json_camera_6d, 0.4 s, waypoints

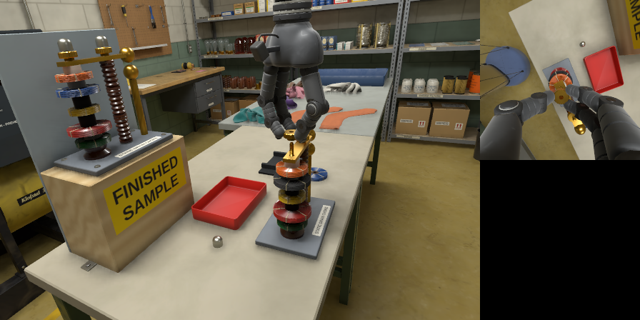R 96 -59 539, 8 91 42, -59 -30 75, 17, tips 0 -21 176, 15 19 177, -15 18 178. Base. Camera 1306, -8 -91 -41
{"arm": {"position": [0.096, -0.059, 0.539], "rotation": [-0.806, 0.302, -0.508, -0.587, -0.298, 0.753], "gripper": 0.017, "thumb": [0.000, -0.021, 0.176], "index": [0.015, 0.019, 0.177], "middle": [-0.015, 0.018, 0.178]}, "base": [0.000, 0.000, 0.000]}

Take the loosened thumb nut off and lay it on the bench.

{"arm": {"position": [0.084, -0.063, 0.518], "rotation": [-0.974, 0.159, -0.159, -0.210, -0.394, 0.895], "gripper": 0.002, "thumb": [0.000, -0.007, 0.171], "index": [0.015, 0.009, 0.174], "middle": [-0.015, 0.008, 0.174]}, "base": [0.000, 0.000, 0.000]}
